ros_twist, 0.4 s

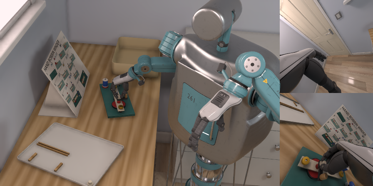R 103 -524 79, 2 -8 -100, 67 -74 7, 6, tips 15 35 124, 24 55 125, 6 57 124. L 425 268 503, 0 0 -100, -100 0 0, 96, tips 15 12 123, 21 -106 124, 4 -106 125. Base. Camera 1133 766 1188, -56 -62 -55, -76 65 5

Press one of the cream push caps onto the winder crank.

right_twist: {linear: {x: 0.002, y: -0.001, z: 0.022}, angular: {x: 0.00, y: 0.00, z: 0.00}}
right_gripper: {position: 0.000}
right_thumb: {thumb_x: 0.000, thumb_y: 0.000, thumb_z: 0.000}
right_index: {index_x: 0.000, index_y: -0.003, index_z: -0.003}
right_middle: {middle_x: 0.000, middle_y: 0.000, middle_z: 0.000}
left_twist: {linear: {x: 0.000, y: 0.000, z: 0.000}, angular: {x: 0.00, y: 0.00, z: 0.00}}
left_gripper: {position: 0.096}
left_thumb: {thumb_x: 0.000, thumb_y: 0.000, thumb_z: 0.000}
left_index: {index_x: 0.000, index_y: 0.000, index_z: 0.000}
left_middle: {middle_x: 0.000, middle_y: 0.000, middle_z: 0.000}
cmd_vel: {linear: {x: 0.000, y: 0.000}, angular: {z: 0.000}}
